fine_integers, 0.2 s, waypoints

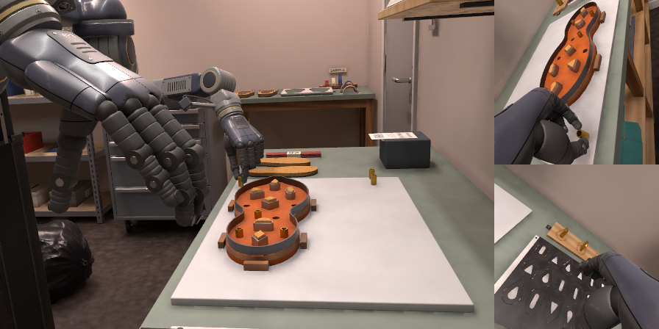R 418 -442 215, 0 0 -100, 100 0 0, 96, tips 15 -12 123, 21 106 124, 4 106 125, -13 107 122, -28 104 102. L 353 254 37, 0 0 -100, -66 75 0, 5, tips 15 -33 124, 15 -62 125, 7 -43 74, -10 -40 66, -22 -38 59. Base. Camera 593 -780 331, -20 95 -24, 98 20 -6
41790,-44219,21487,-22190,-22189,15,9600,1495,-1202,12307,2112,10563,12425,395,10631,12533,-1255,10666,12163,-2815,10435,10223,35264,25360,3741,11130,-29334,-27,494,1509,-3262,12415,1533,-6204,12518,652,-4309,7403,-1021,-4019,6575,-2161,-3838,5891,0,0,0

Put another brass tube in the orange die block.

41760,-44208,21505,-22197,-22196,7,9600,1492,-1200,12307,2112,10562,12425,393,10631,12533,-1256,10666,12164,-2815,10434,10224,35267,25358,3855,11131,-29339,-21,9,1505,-3574,12415,1633,-5805,12518,646,-4317,7422,-1027,-4017,6529,-2093,-3869,5835,13,-24,2
